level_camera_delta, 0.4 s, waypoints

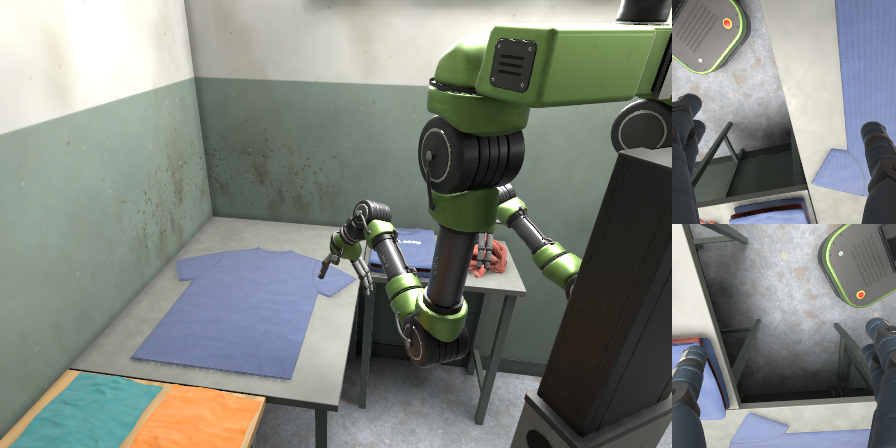R 471 676 1135, 0 100 0, -14 0 -99, 126, tips 0 -75 146, 12 74 147, -12 74 147. L 35 676 959, 0 100 0, -88 0 47, 126, tips 0 75 145, 12 -74 147, -12 -74 147. Base. Camera 1760, 1 46 89, 100 -2 0

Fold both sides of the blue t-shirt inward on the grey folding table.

R499500500 L499501500500500500500 B589428649
